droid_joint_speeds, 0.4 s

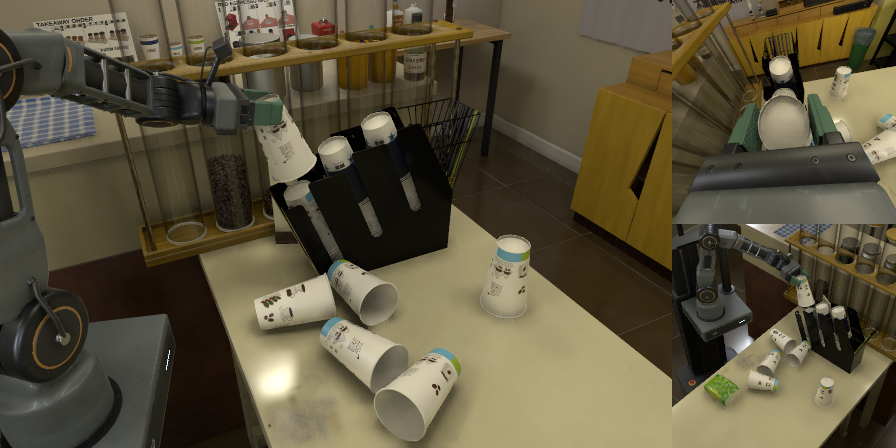R joints -64 2 119 -101 49 -60, 392 367 1241, 95 24 -22, 25 -97 0, 55. Torso joints 550. Base. Camera 394 -539 1567, 10 84 -54, 99 -14 -3

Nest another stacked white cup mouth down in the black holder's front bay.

[-0.09, 0.05, 0.07, -0.12, 0.10, 0.17, 0.44, 0.000, 0.000, 0.000, 0.000]
